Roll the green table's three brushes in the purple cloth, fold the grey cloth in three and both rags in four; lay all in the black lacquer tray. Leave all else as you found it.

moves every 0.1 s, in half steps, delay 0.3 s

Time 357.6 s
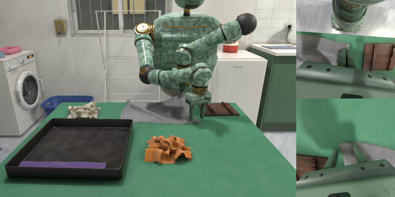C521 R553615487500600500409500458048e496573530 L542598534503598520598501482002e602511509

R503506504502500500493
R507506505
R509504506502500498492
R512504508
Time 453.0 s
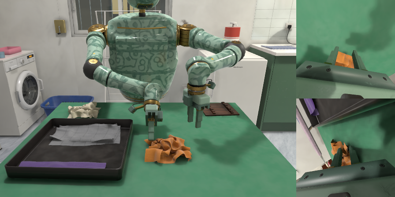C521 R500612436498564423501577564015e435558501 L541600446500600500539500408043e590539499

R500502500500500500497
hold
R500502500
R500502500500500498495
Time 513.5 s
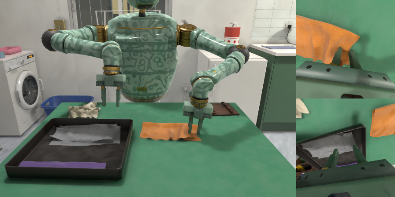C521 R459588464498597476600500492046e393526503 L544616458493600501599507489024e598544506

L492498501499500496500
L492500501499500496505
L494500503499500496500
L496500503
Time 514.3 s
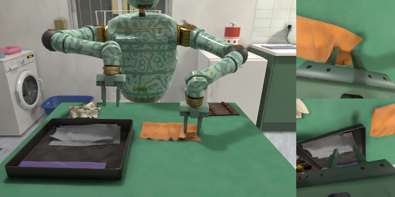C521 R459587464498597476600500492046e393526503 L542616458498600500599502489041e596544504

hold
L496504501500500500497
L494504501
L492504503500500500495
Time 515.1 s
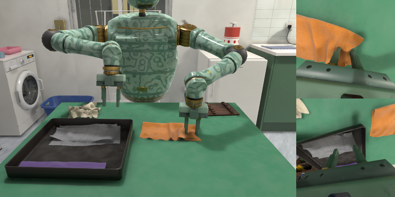C521 R459587464498597476600500492046e393526503 L542617458499600500599501490032e595544503

L492504503
L492504503502500500495
L490504504
L492504501500500502496
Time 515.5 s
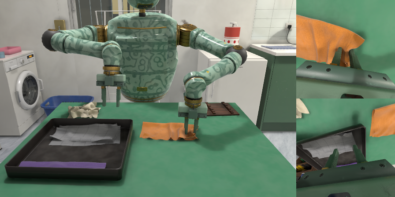C521 R459587464498597476600500492046e393526503 L541617458499600499599501489025e595544503

L494504501
L496504503
hold
hold
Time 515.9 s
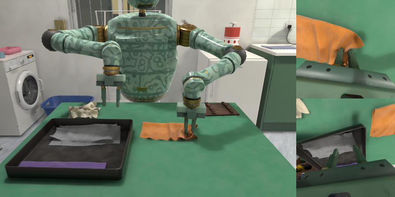C521 R459587464498597476600500492046e393526503 L539617458499600500599501489016e594545503

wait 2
L494502503500500500494
L492502503500500500492
L494502501
L492502501
hold
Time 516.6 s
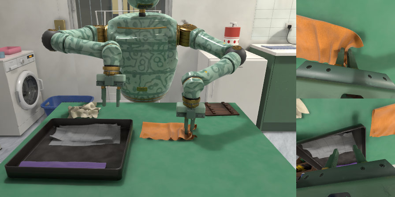C521 R459587464498597476600500492046e393526503 L539617458499600500599501489008e594545502

L494500503
L494500503
hold
hold
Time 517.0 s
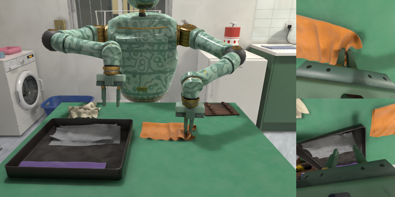C521 R459587464498597476600500492046e393526503 L538617458499600500599501489007e593545502

hold
R496500501 L500494500
R492500501 L502486500
R490498502 L504480499500502500495
R490498502 L504478501
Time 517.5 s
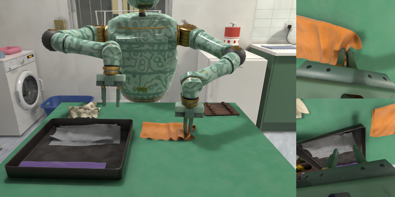C521 R459587464498597476600500492046e393526503 L538617458499600500599501489007e593545502

R488500502 L504476501
R488500502 L504474501500500498500
R486500502 L502474500
R486498502 L502476502502502498500
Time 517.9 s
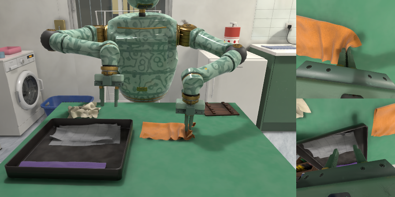C521 R457587464498597476600500492046e391526504 L538613458499600500599501488003e594543502

R484498503 L496474503502502498500
R484498503 L488472502499500496500
R482500503 L478472504499500496500
R480500503 L470470503499500496500
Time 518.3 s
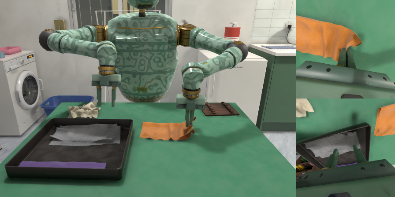C521 R454587464498597476600500492046e389526505 L539607458500600500599500487003e595540502

R480500503 L467476506499500494500
R480500501 L468480506499500494500
R482500501 L467484506499500494500
R484498503 L465486506499500494500
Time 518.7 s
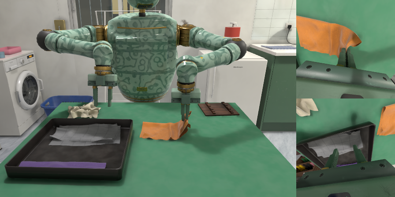C521 R450587465498597475600500493046e385526507 L534601459503600499599497487003e592536499

R482498503 L465488506501500494500
R484498503 L465490506501500494500
R486500502 L465494506499500494500
R486500502 L465496506499500494500
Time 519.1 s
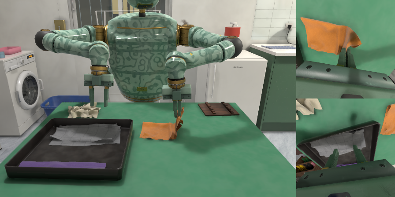C521 R446587465498597475600500492046e382526509 L526598460508600499599492487003e585533495

R488500502 L465500508499500494500
R490500502 L465506508499500494500
R492498501 L465512506499500494500
R492498501 L467516506499500494500
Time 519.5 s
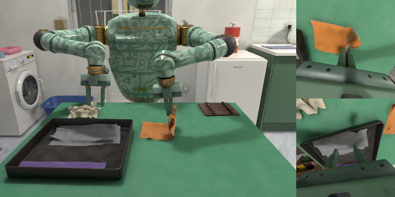C521 R442587465498597475600500492046e380526511 L518597461512599499598487487003e577531492

R492498501 L470518505497500494500
L473518507497500494500
R498500502 L475518506499500496500
L478520504499500496500
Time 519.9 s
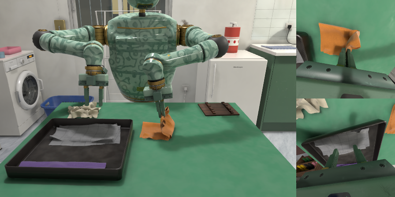C521 R441587465498597475600501492046e378527513 L511600462517598498598483488003e568531489

L480522503499500496500
L480522503499502496500
R500498500 L482522503
L485522505500500498500
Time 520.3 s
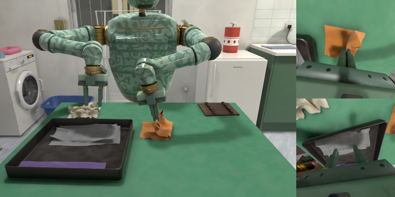C521 R440588465498597475600501492046e378527513 L505604463521598497597479488003e561533487

L487518504500500498500
L490512502500500498500
L496506501
hold
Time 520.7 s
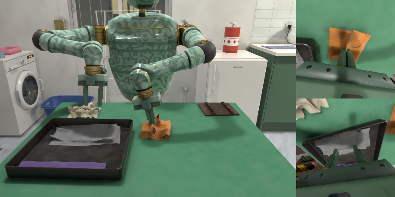C521 R440587465498597475600501492046e378527513 L502610464523597497596477488003e555537487

hold
hold
L498500500499500508500
L496502501501500516500
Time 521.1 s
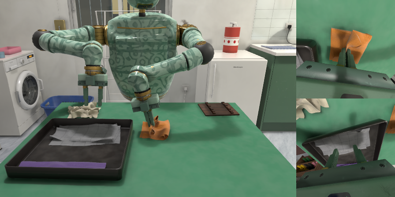C521 R440587465498597475600501492046e378527513 L501611464524597497596476488003e554538487

L498504500501500520500
L498506500504500524500
L496506501504500524500
L496504501501500520510
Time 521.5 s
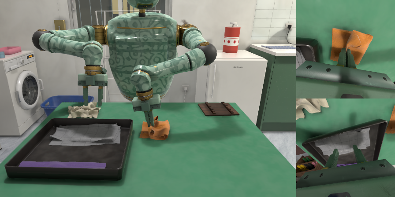C521 R440587465498597475600501492046e378527513 L500611464516599498598484488003e557539487

L494500501500502514506
L492500503502502510512
L490500502501504508500
L490500504499506506517
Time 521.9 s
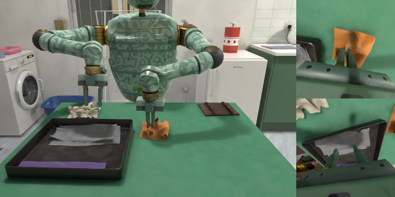C521 R440587465498597475600501492046e378527513 L499613464500600500599500487014e565543489

L489498504499506506500
L487498504501504504500
L489500504
L489502504
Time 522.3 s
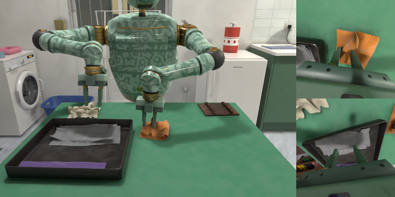C521 R440587465498597475600501492046e378527513 L497613464494600500598506484030e566545490

L489502504
L489502504500500500496
L489502504
L489502504
